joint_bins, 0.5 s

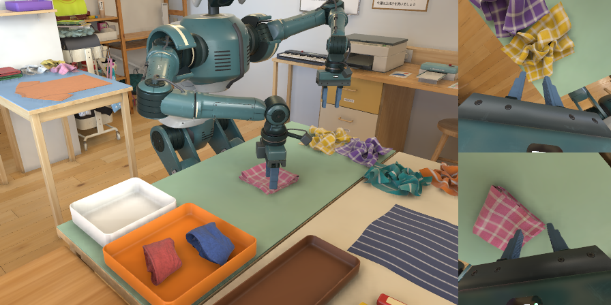R joints 78 48 -89 97 -93 83 0, 463 -217 41, -7 7 -99, 74 -66 -10, 49. L joints 120 56 -125 123 100 -74 14, 377 236 129, -1 -1 -100, -71 -70 1, 35. Torso joints 296. Base. Camera 1028 -982 565, -62 66 -42, 73 69 -1

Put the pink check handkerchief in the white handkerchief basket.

126 127 128 124 129 128 138 114 128 128 128 128 128 128 128 82 128 128 128 128
